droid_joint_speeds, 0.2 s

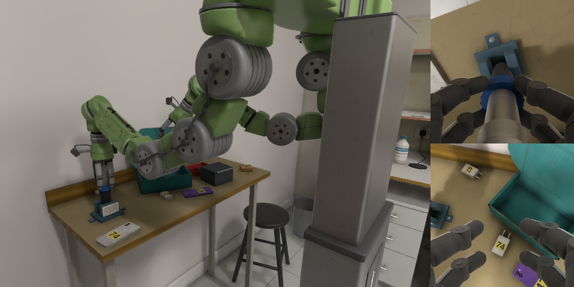R joints -24 -30 96 55 28 -105 131, 554 -14 244, 55 15 -82, 26 -97 0, 35, tips 18 -26 147, 18 25 147, -18 26 147, -18 -25 146. L joints 3 28 23 65 65 -154 -137, 605 226 120, 0 0 -100, 94 -33 0, 22, tips 20 18 146, 18 -20 146, -18 -18 146, -18 20 146. Torso joints 735. Base. Camera -245 622 492, 64 -73 -25, -75 -66 2

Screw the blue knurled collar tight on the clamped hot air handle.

[0.00, 0.00, 0.00, 0.00, 0.00, 0.00, 0.00, 0.73, 0.000, 0.000, 0.000, 0.000, 0.000, 0.000, 0.000, 0.000, 0.000, 0.000, 0.000, 0.000, 0.00, 0.00, -0.01, 0.00, 0.00, 0.00, -0.06, 0.94, 0.000, 0.000, 0.000, 0.005, 0.005, 0.000, 0.005, -0.002, 0.001, 0.005, -0.003, 0.000, 0.000, 0.000, 0.000, 0.00]
